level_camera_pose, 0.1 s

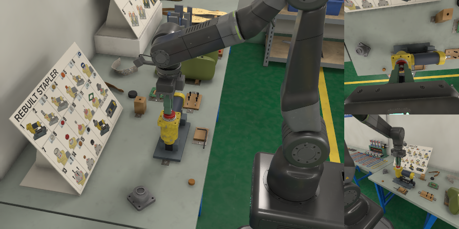R -6 692 900, 0 100 0, 21 0 98, 13. Base. Camera 1673, 0 62 78, 100 -1 0
R498673475500600500521500598013 B500500500

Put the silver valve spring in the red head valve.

R498673475500600500521500598028
